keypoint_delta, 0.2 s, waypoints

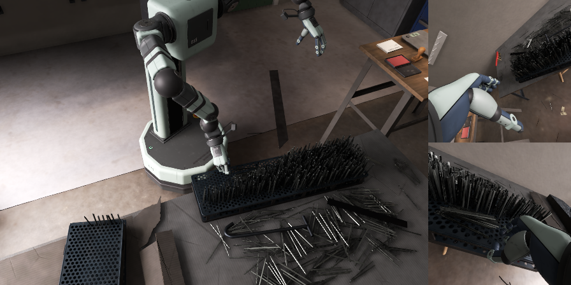R 103 1093 796, 42 91 1, 0 0 -100, 9, tips 15 26 91, 14 60 92, 5 37 63, -8 34 56. L 398 752 1135, 0 100 0, -73 0 68, 81, tips 13 10 103, 18 -89 104, 3 -89 105, -11 -90 102. Base. Camera 1161, 3 76 65, 100 -4 0

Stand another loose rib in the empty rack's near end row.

R500500500500500505500500496t500496500i501495500m500499500r500500500 L500500500500500500500500500 B500500500
